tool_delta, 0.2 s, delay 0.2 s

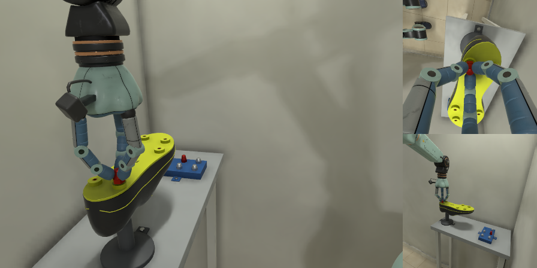R -129 178 349, 0 100 0, -84 0 54, 7, tips 0 -11 147, 10 6 147, -10 6 146. Base. Camera 368, -1 34 94, 100 3 0

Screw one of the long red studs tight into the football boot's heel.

R500500501499499611493t500512494i485491491m513491491
